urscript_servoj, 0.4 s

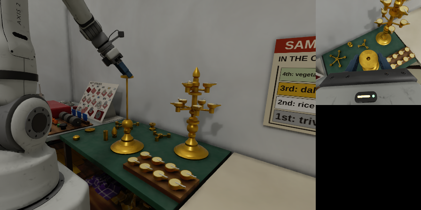R joints -33 -1 119 -46 51 87, 503 137 351, 57 -30 -77, -47 -88 0, 57. Torso joints 449. Camera -26 -439 369, 78 59 -20, 61 -79 3
servoj([-0.5739, -0.0169, 2.0687, -0.8075, 0.8867, 1.5222])
rq_move(123)
set_torso([0.449])

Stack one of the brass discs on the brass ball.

servoj([-0.5737, 0.0164, 2.1222, -0.8641, 0.8281, 1.6079])
rq_move(149)
